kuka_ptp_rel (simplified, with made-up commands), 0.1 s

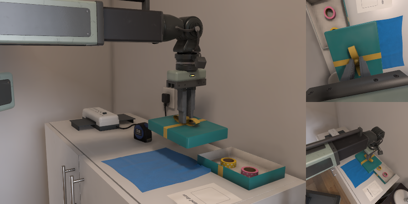R joints -42 138 3 -88 85, 541 453 135, 0 6 -100, -69 -72 -4, 16. Torso joints 690. Camera 638 -398 330, -22 96 -17, 97 23 0

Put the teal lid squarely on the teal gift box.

PTP_REL {A1 1.63, A2 12.7, A3 0.07, A4 -0.07, A5 -1.63}
GRIP(12.2)
